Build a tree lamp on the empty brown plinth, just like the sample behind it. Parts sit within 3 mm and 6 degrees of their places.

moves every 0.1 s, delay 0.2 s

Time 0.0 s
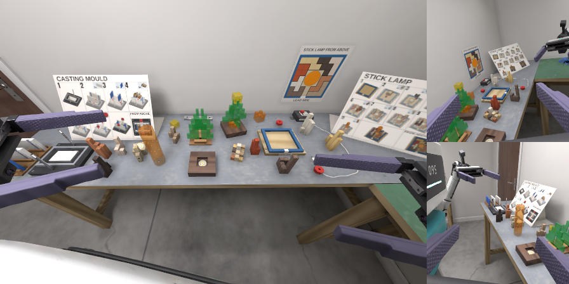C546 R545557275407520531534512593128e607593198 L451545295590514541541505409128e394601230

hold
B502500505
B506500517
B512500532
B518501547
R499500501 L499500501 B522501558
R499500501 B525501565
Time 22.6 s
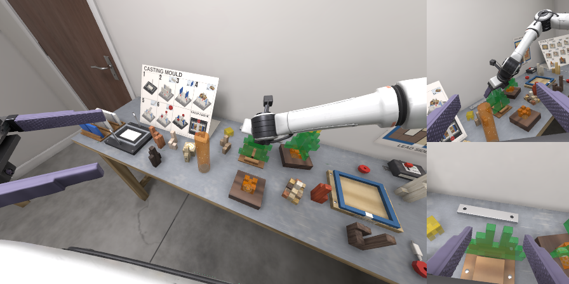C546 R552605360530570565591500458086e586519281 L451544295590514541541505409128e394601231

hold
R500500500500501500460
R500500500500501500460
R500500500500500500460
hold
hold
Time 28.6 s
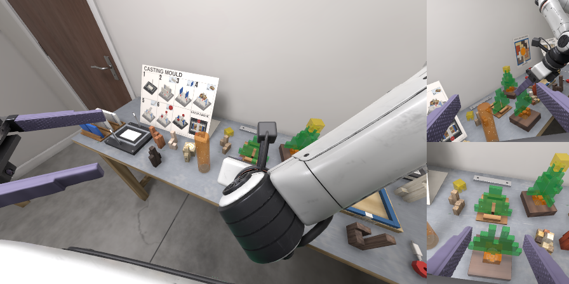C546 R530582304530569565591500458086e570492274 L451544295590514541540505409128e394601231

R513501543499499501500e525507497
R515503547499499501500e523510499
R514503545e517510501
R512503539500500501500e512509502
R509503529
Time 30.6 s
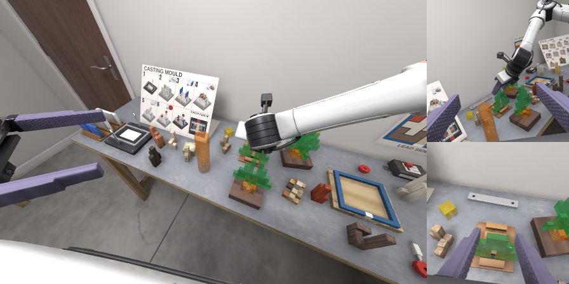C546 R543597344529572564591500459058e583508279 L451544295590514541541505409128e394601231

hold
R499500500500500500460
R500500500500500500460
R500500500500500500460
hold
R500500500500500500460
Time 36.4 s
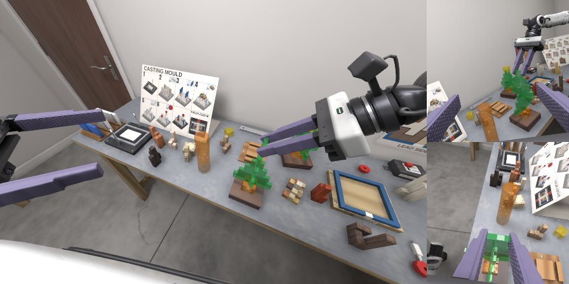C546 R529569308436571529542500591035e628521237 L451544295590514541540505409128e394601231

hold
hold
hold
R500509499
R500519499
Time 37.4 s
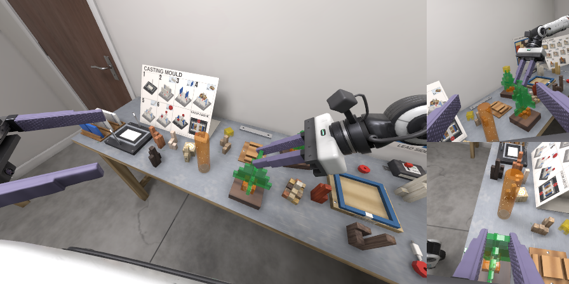C546 R529582308436571530542499591035e628525238 L451544295590514541540505409128e394601231

R500510499
R500509500
R500508500
hold
R500502499
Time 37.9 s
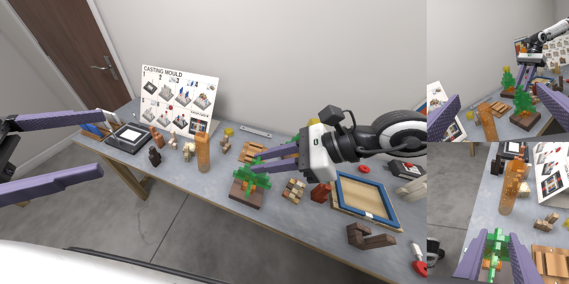C546 R529587308436571530542499591035e628527239 L451544295590514541540505409128e394601231

hold
hold
R500500500
hold
R500500500500500500500
hold
R500500500500500500523
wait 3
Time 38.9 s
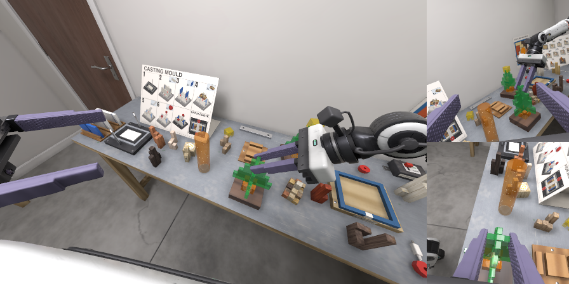C546 R529587308436571530542499591035e628527239 L451544295590514541540505409128e394601231

hold
hold
R502498499
R505492497
R509483496
R512475495
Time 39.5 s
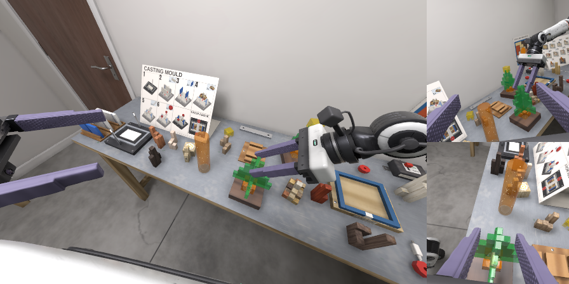C546 R529587308436571530542499591058e628527239 L451544295590514541540505409128e394601231

R513473496500500499492
R510478503499502499500
R505487515498504499500
R498499529498507498500
R493508540497510497500e485486533
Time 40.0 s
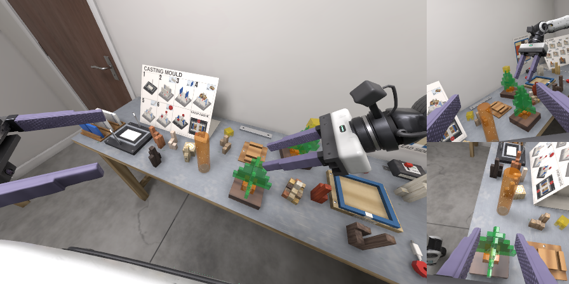C546 R535574308438572530544500590053e629524234 L451544295590514541540505409128e394601231

R491514545497512497500e479484538
R490516547498512497500
R490516547497512496500
R490516548497512496500
R490517548498513497500
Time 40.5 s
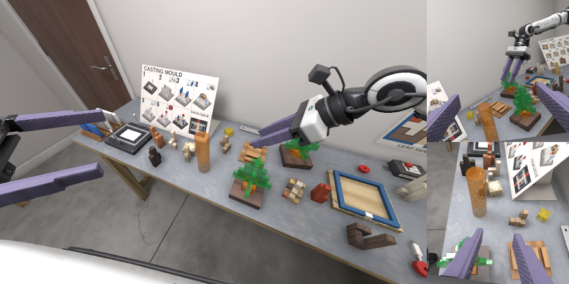C546 R532580330448577537560502580050e617518255 L451544295590514541541505409128e394601231

R490518547498513497500
R490518547498512496500e461499533
R490519547498512496500e459502531
R491522545498512497500e458510530
R492525543498511497500e458515526
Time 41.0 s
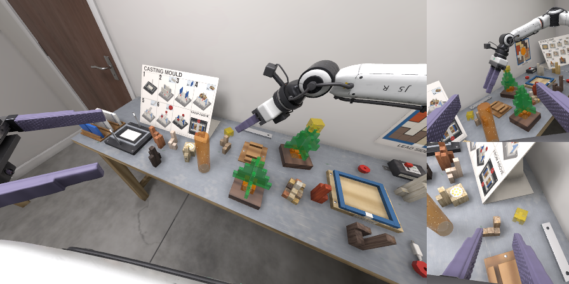C546 R526589357463583542577502564050e597518275 L451544295590514541541505409128e394601231

R493529540498510497500
R493531534498509497500
R495531524499507498500
R498527514500504499500
R500521507501502499500
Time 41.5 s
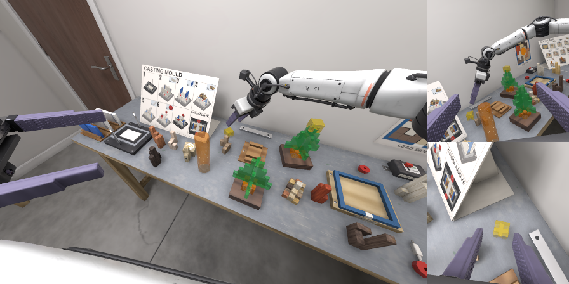C546 R522604378475587543587501549050e576529287 L451544295590514541541505409128e394601231

R500513503
hold
hold
hold
R500507503
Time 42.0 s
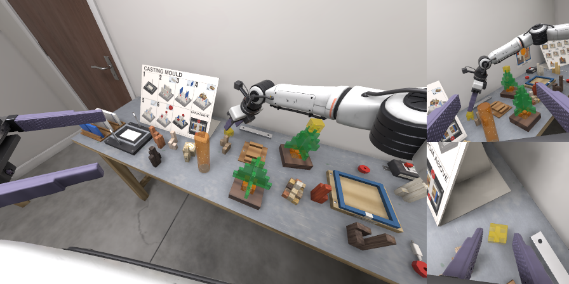C546 R522612380477587544588500547050e573533288 L451544295590514541540505409128e394601231

R498516506
R496522507
R495523508
R497519507
R498513504
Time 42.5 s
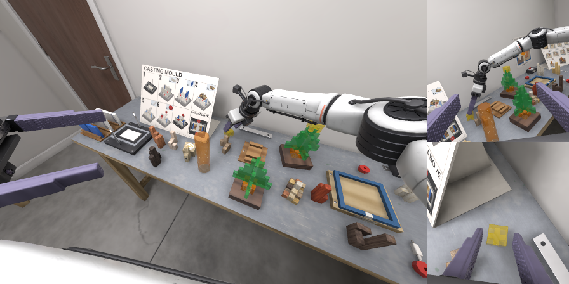C546 R521618383477587544588500547050e570538288 L451544295590514541541505409128e394601231

R499506502
hold
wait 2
R500499500500500500460
R500500500500500500460
R500500500500500500460
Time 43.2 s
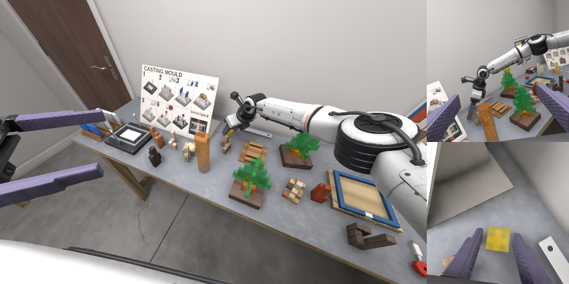C546 R520624385477587544588500547050e565544289 L451544295590514541540505409128e394601231

hold
R500500500500500500460
R500500500500500500490
R500495500500500500490
R501486499500500500490
R503474494500499500500
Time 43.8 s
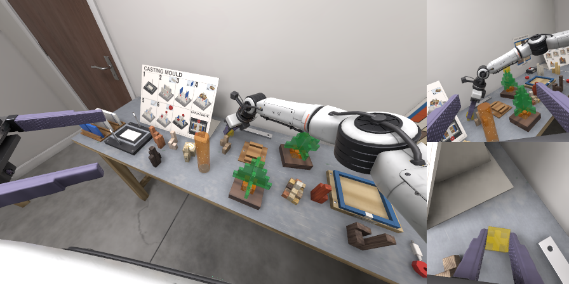C546 R520624385477587544588500547035e565544289 L451544295590514541540505409128e394601231

R505464484500496500500
R508459474500494501500
R510461466499492501500
R512466461499491500500
R513469458499490500500e539470478
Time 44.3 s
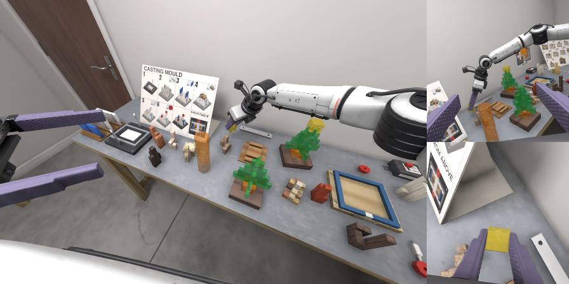C546 R523607376474586543585500552035e582527285 L451544295590514541540505409128e394601231

R513472456499489500500e538476475
R514474454499489500500
R514475454499489500500
R514475454499489500500
R514476453499489500500
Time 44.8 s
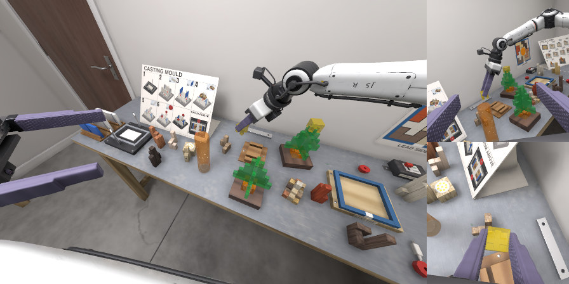C546 R530590352466586538574499567035e603515270 L451544295590514541540505409128e394601231

R515476453499489500500
R515476453499489500500
R514476453499489500500e524496466
R514477453499489500500e521498466
R515478453499489500500e520503465
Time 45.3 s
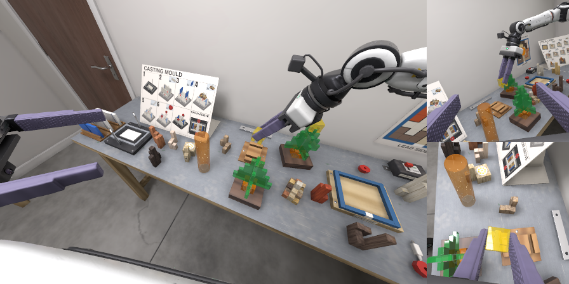C546 R537577326460586530559499581035e619512251 L451544295590514541540505409128e394601231

R514484457499489500500e517506468
R512492463499490500500
R508502473499493500500
R504508486
R502508495499499500500
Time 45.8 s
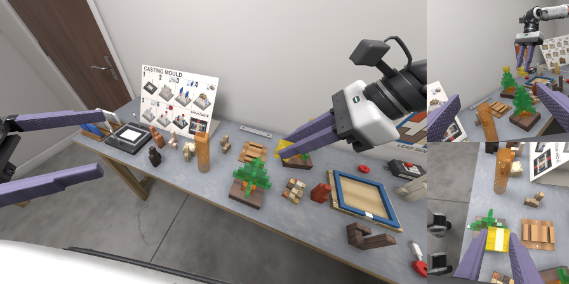C546 R544569304455586522543499590035e627516234 L451544295590514541540505409128e394601231

R501504498
R500501500
hold
hold
R500500500
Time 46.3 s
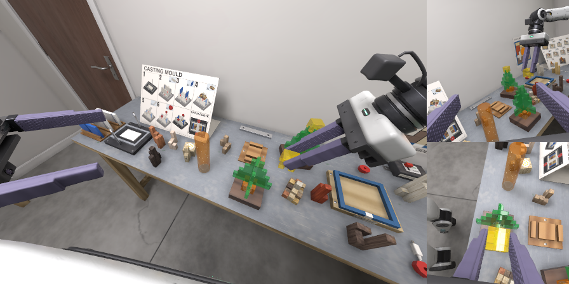C546 R545571301455587521542500591035e628517233 L451544295590514541540505409128e394601231

R499500500
R493501503
R485501507
R477502511
R472504512
R475506511
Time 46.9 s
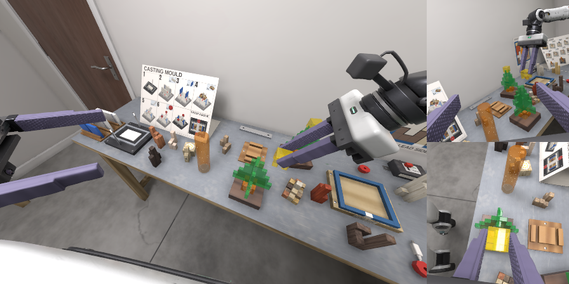C546 R539572304455587520542500591035e625515240 L451544295590514541541505409128e394601231

R481507509
R490509504e493497510
R496509502
R499508500
R500508499
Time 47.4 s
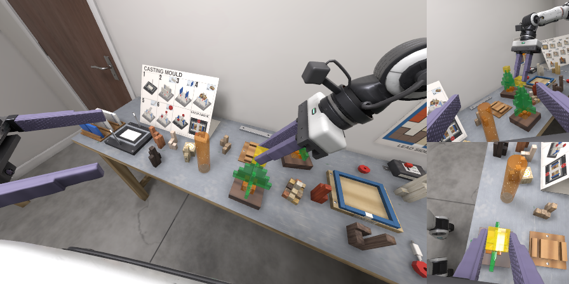C546 R530576308455587521542500591035e620513248 L451545295590514541541505409128e394601231

R501508500
R501507500
R500506500
R500505500
hold
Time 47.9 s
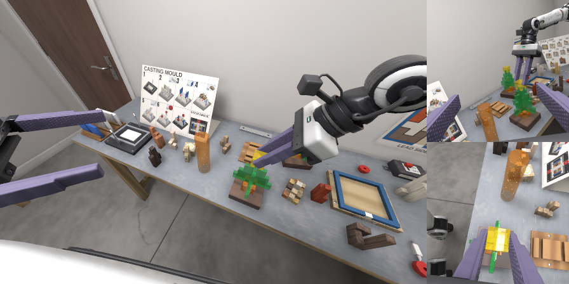C546 R530580308454587521542500591035e620514249 L451545295590514541540505409128e394601231

hold
R500502500500500500523
hold
hold
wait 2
R500500500
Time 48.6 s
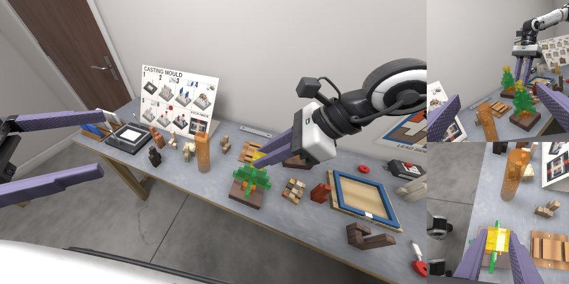C546 R530581308455587521542500591052e620515249 L451545295590514541540505409128e394601231

R501498500
R503491499
R506483497
R510473495
R516466493
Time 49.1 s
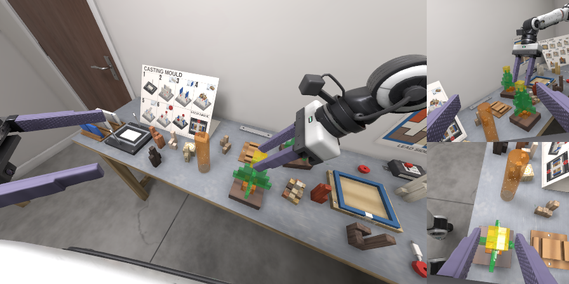C546 R531577307454587521542500591058e621514247 L451545295590514541540505409128e394601230

R525468490
R532475486e513502470
R532484486e512505471
R528491487
R521495491
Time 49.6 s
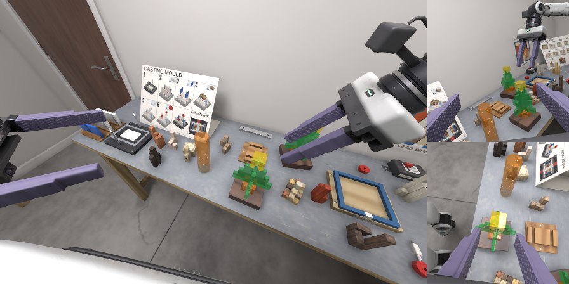C546 R545562301454586521542500591058e627515233 L451545295590514541540505409128e394601231

R513497494
R506499498
hold
hold
hold
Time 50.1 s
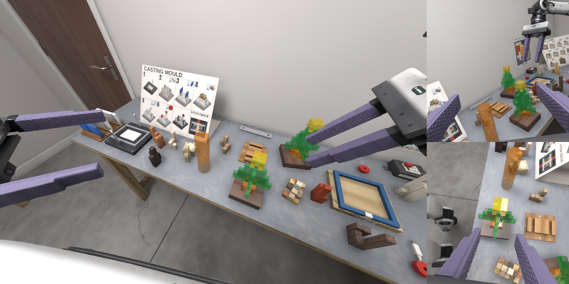C546 R552561298454586521542500591058e629517227 L451544295590514541540505409128e394601231

hold
hold
hold
hold
hold
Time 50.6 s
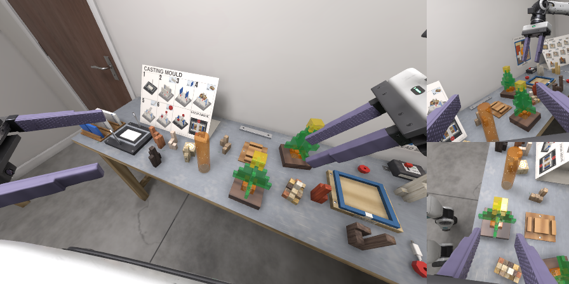C546 R552561298454587521542500591058e629517227 L451544295590514541540505409128e394601231

hold
hold
hold
hold
hold
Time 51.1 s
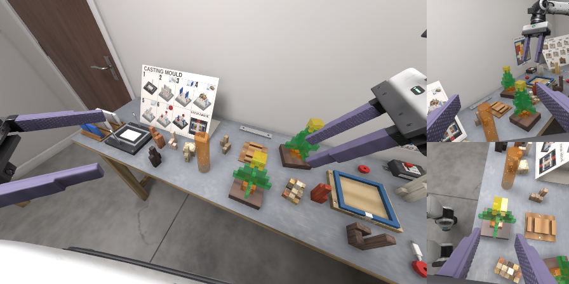C546 R552561298454587521542500591058e629517227 L451544295590514541540505409128e394601231

done
